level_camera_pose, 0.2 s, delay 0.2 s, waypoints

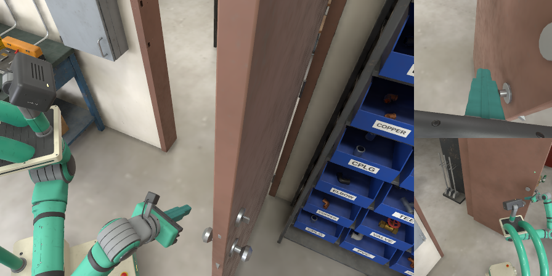R -69 822 387, 47 68 57, 78 0 -63, 0. Camera 2091, 0 78 63, 100 1 0
R483705347547568557578500437000

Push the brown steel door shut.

R492713316538540584591500459000
